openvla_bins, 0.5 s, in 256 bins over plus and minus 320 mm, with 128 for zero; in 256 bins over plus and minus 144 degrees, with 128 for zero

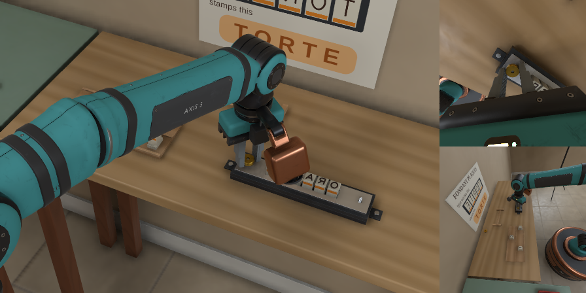R 55 20 1185, -2 70 71, 91 -29 31, 25. Camera 897, 2 -70 -71

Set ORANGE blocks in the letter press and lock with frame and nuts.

128 128 128 127 154 154 45
